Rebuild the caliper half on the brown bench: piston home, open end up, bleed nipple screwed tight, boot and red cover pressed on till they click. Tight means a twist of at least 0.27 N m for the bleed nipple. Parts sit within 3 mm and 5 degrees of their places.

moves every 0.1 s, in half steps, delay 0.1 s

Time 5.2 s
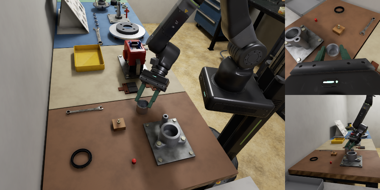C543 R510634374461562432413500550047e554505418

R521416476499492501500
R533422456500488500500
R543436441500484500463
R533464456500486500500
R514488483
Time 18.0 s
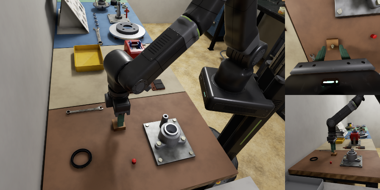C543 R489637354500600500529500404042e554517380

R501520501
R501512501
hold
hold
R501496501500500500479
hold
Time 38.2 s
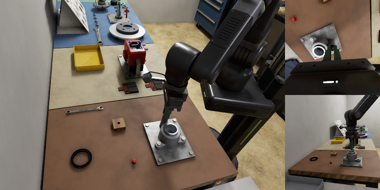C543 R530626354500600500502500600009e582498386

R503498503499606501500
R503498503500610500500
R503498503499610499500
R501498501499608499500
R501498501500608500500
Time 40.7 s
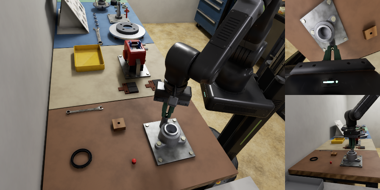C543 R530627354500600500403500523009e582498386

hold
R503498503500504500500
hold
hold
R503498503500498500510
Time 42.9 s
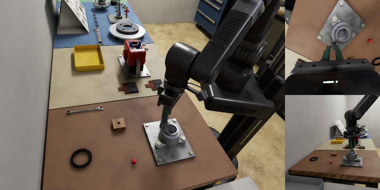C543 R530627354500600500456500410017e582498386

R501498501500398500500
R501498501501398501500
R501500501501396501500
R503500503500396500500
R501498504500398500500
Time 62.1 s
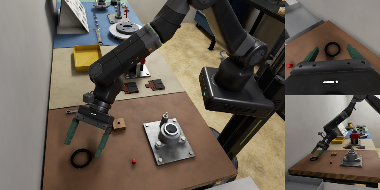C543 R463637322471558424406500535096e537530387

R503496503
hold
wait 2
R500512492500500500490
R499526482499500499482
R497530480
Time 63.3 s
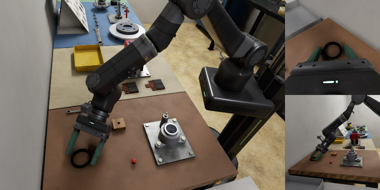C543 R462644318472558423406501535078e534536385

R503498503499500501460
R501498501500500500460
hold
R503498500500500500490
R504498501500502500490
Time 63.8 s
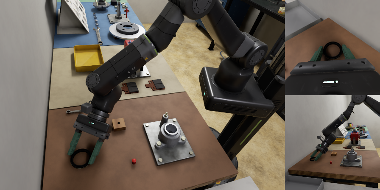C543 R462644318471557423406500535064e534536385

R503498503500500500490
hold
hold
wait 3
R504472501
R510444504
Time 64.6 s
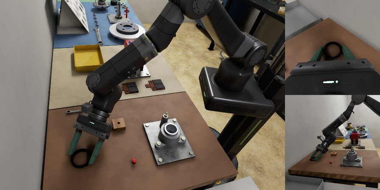C543 R462644318472557423406500535064e534536385

R530422510500496500500
R552418516500492500500
R573428523500490500500
R589448528500488500500
R597466530500486500500
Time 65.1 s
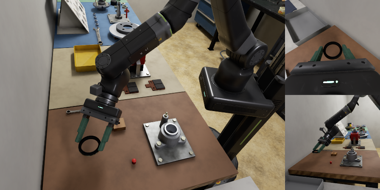C543 R472626321475557422405500531064e544521389

R603478533500484500500
R606488533500482500500
R606494533500484500500
R606496533499484499500
R607496535499484499500
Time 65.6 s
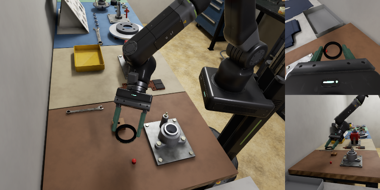C543 R499621329485557419402499518064e556508395

R606496536501484499500
R604496535501484499500
R599498532500484500500
R587502529500486500500
R559512520499490499500
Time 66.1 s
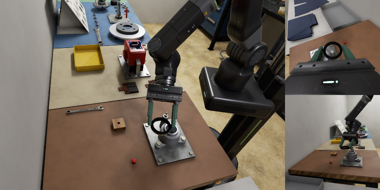C543 R526620337497557418400500504064e566501400

R530522510
R511518503
R504508501
hold
hold
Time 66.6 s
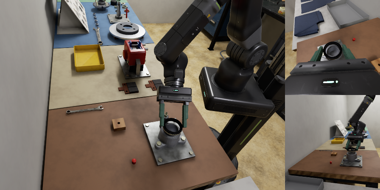C543 R534624340501557418400501500064e565501400

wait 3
R501500501
R499504501
R499506501
R500508500
R501508501
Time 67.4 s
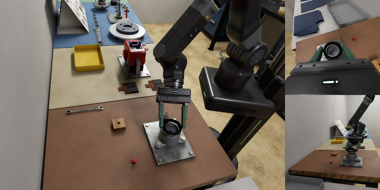C543 R534625340501557418400501500064e563502400

R501508501
R501506501
R501506501
R503506503
hold
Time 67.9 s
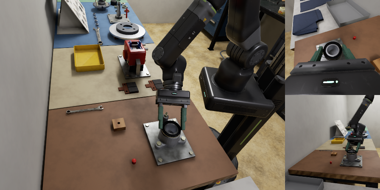C543 R534627340500557418400501500064e561504399

hold
hold
R501502501
R501508501
R501510501
R501512501
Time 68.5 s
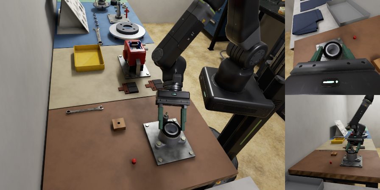C543 R534628340500556417400500500064e560504399

R501514501
hold
hold
R501508501
R501502501506500500510
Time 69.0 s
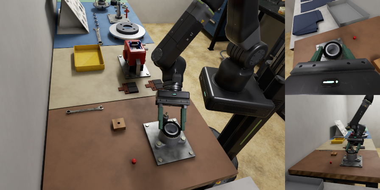C543 R534628340500555417400500500064e559505399

R503500500504500499508
R503500500503500500500
hold
R501498501
R501486501
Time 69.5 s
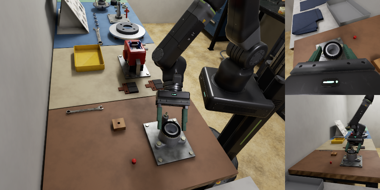C543 R534628340500557418400500500072e560504399

R501476501
R503480503
hold
hold
hold
R501500501500500500479
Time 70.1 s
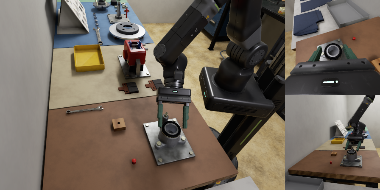C543 R534625340500557418400500500072e564502400

hold
hold
R501498501
hold
hold
R501504501
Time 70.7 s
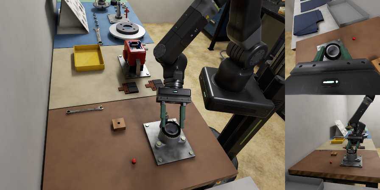C543 R534625340500558418400500500051e563502400

R501512501
R501518501
R503522503
R501526501
hold
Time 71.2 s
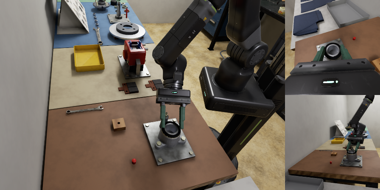C543 R534626340500556417400500500051e561503399

hold
hold
R501500499
R493476493506498500497
R465462476
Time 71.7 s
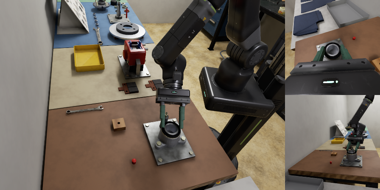C543 R534626340501556417400501500051e561503400

R435464463500496500493
R417484453501496501500
R414502447503496500496
R416512443504496501500
R420520447504496501500
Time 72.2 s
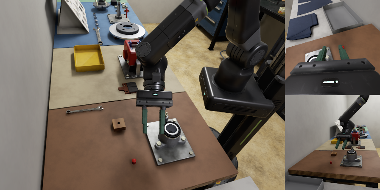C543 R515621328504558419400501496040e560505396

R444542463504498501500
R470564481
R490560493
R497540500
R500520503
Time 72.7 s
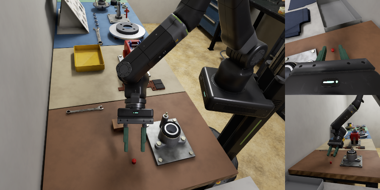C543 R504634321505560420400500494040e548518387

R503508503
hold
hold
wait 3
R503510492500500500493
R506522483500500500488
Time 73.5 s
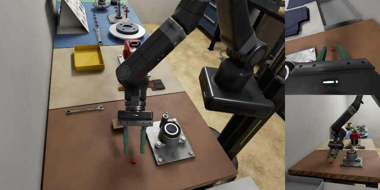C543 R504636321505560420400500494040e547519387

R506528483
R504524487500500500484
R503520492
R504516496
R503508500
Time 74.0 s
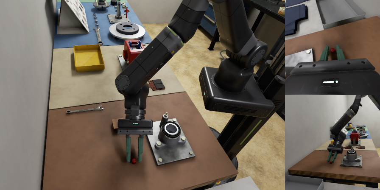C543 R504642317505560420400500494024e544524383

hold
hold
R501498501499500501476
hold
hold
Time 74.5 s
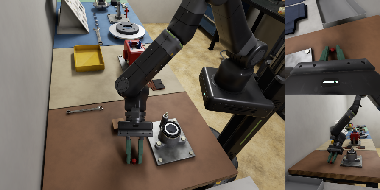C543 R504644317504560420400500494024e543525382

hold
hold
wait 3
R503470503
R504438504
R508408509500502500500
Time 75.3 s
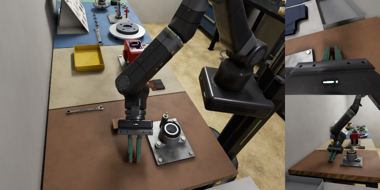C543 R504640317504560420400500494012e544524383

R513396516500504500500
R522394531500508500500
R532404547500512500500
R546432567500516500500
R556460580500520500500
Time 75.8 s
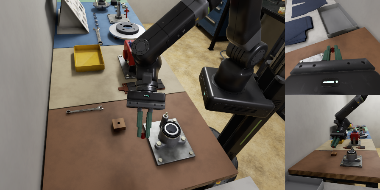C543 R510614325498560420400500502012e561505393

R563488587500522500500
R563504590500524500500
R560514587500522500500
R555516578500520500500
R538524553500514500500
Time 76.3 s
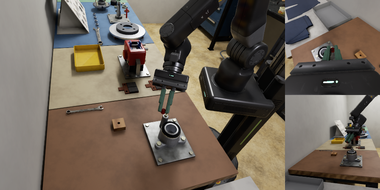C543 R526613347481560422403499523012e576494407

R521528527
R507520510501502499500
R503508503
hold
R500500500
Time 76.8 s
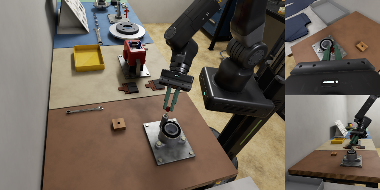C543 R530618353478560423404500528012e575494409

hold
hold
hold
R501502501
R501504501
R500508500
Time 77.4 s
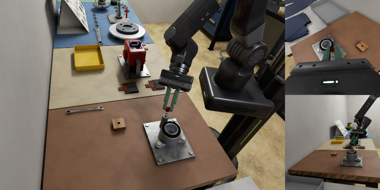C543 R530618353478560423404500528012e575494409

R501508499
R501508501
R501508501
R501508501
R501508501
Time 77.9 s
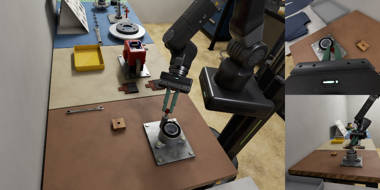C543 R530621353478560423404500528012e572496408

R501506501
hold
R501500501
hold
hold
R501504501
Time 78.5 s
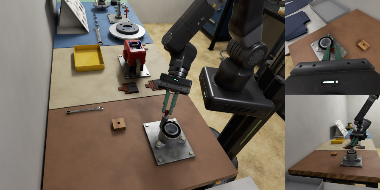C543 R530622353478560423404500528012e570497408

R501508501
R501510501
R501512501
R501514501
hold
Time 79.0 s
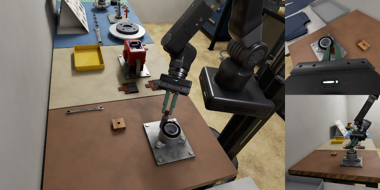C543 R530623353477559422404499528012e568497408

hold
R503508500
R503502500504500499512
hold
R501502501
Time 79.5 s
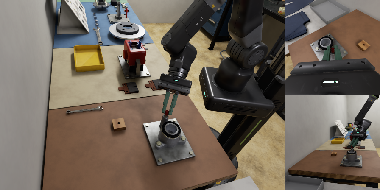C543 R530623353477560423404499528016e569497408

R500498500
hold
R501488501
R501480504
R503476503
